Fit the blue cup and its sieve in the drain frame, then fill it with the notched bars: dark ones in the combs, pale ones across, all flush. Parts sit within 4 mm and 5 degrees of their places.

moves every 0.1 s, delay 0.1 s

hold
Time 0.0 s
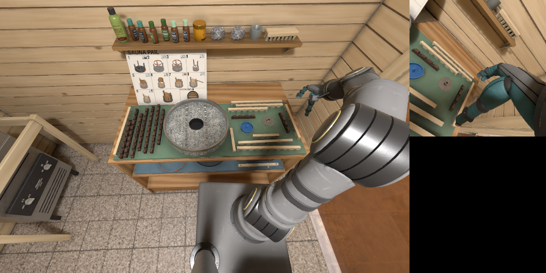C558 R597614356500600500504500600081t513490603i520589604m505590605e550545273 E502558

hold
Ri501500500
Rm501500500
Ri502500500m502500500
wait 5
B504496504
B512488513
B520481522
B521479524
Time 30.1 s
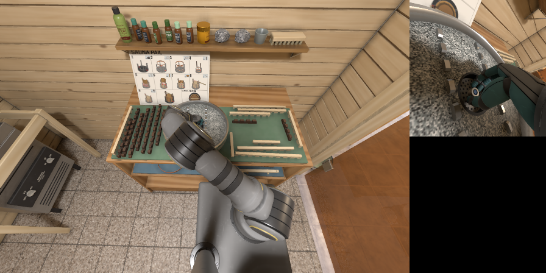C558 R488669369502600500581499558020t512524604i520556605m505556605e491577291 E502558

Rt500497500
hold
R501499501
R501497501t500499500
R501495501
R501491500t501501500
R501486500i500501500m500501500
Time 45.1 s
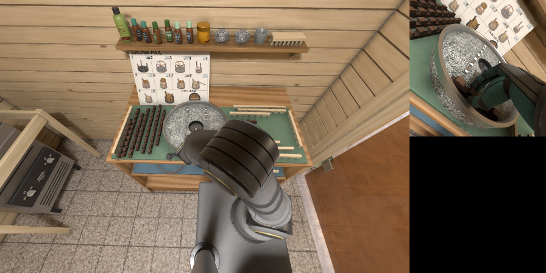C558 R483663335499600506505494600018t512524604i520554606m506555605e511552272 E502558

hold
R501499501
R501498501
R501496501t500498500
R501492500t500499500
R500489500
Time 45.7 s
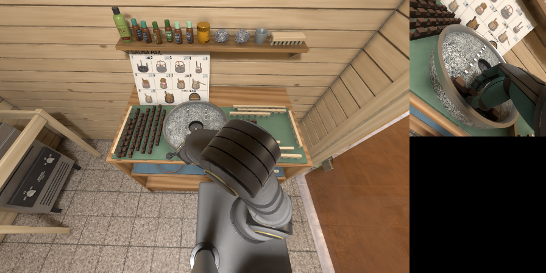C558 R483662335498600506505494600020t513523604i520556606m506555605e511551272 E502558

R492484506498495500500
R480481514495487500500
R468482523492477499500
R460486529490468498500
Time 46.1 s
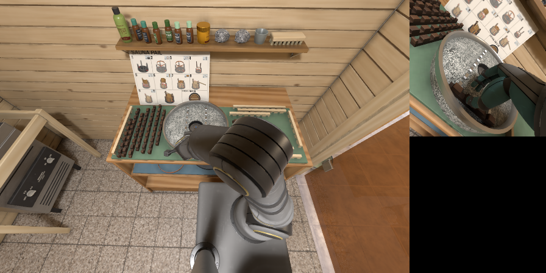C558 R480658337499600503499497600020t513523604i520556606m506555605e514550272 E502558

R456490531491463497500t500501500
R455493532492460497500
R456495531494459498500
R457497529495458499500
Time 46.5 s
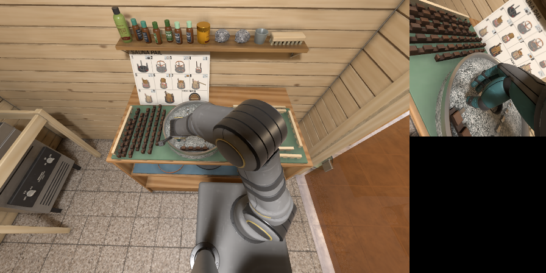C558 R467655346504600493463508592020t513523604i520556606m506555605e516552282 E502558

R458497528498458501500
R459497527500458502500
R459497527502458504500
R460497527503458506500
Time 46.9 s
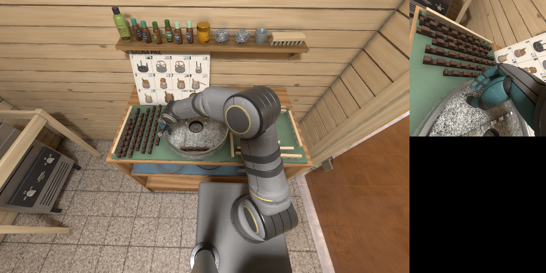C558 R454655354509599493427511567019t513524604i520556606m506555605e522560300 E502558

R459498528504459509500
R460501529504461511500
R463508528504465511500
R467518525503470510500
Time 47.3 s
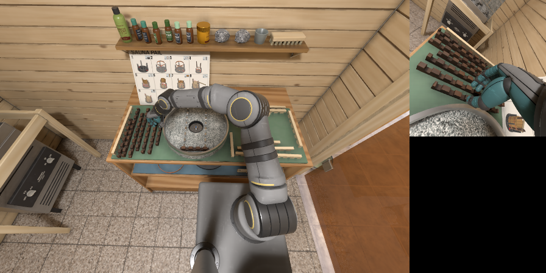C558 R441655362503600499405503531019t513524604i520556606m506555605e527576316 E502558

R476525519502478508500
R485529512501484506500
R493525506501491504500
R498519502
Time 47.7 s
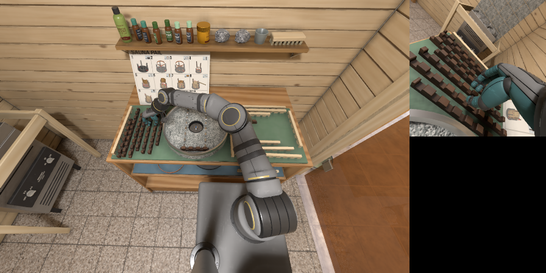C558 R433662368495600500400495507019t513524604i520556606m506555605e523596323 E502558

R500511501500498502500
R501505500500499501500
hold
hold
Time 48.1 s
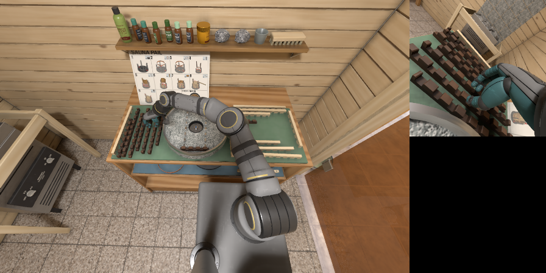C558 R433666369493600500400493504019t513524604i520556606m506555605e522601323 E502558

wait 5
R500503499
R499508498
R499512498
R500514499
R501513500
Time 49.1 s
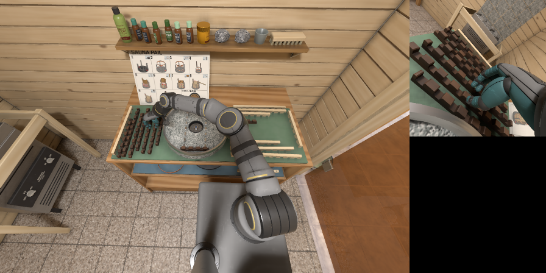C558 R432667368493600501400493504019t513524604i520556606m506555605e522602323 E502558

R501510500
R501506500
hold
hold
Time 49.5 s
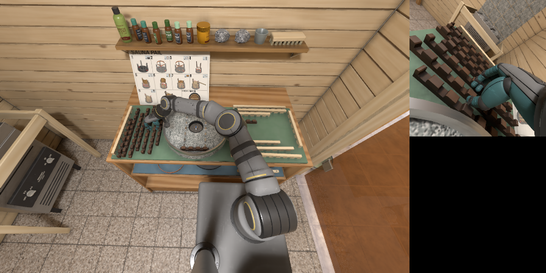C558 R432671368493600501400493504019t513524604i520556606m506555605e521604323 E502558

hold
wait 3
Rt500502500i500495499m500498500
Rt500504500i500493499m500496500
Rm500496500
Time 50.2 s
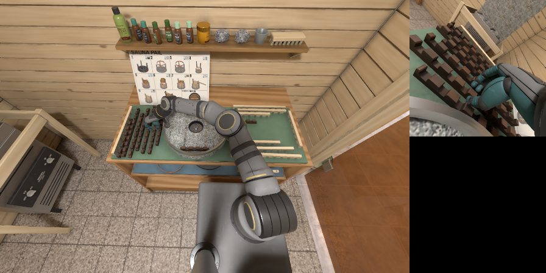C558 R432671368493600501400493504018t513524604i520555606m506554605e521605324 E502558

Rt500504500i500495500m500496500
Rt500499500i500501500m500496500
Rm500495500
Rt500503499i500498499m500500499
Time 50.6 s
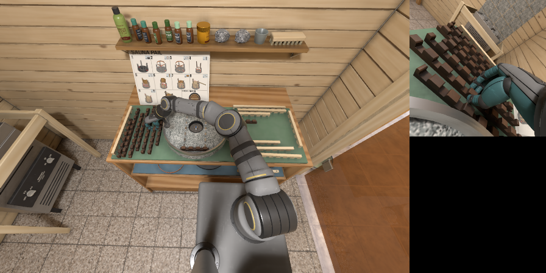C558 R432671368493600501400493504011t513526605i520550605m506550605e521605323 E502558

Rt501511498i499494499m499498499
Rt501517495i499492498m499496497
Rt501517495i499492498m499493497
Ri498491497m500492497
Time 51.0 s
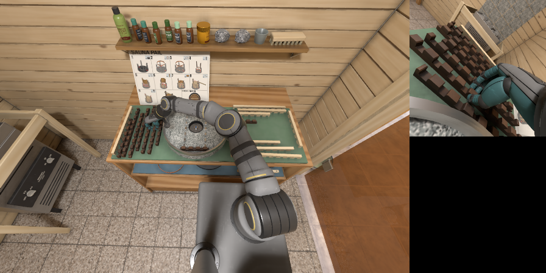C558 R432671368493600501400493504009t513528604i520549605m505549605e521605323 E502558

hold
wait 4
R501498500
R501494500
R501487500
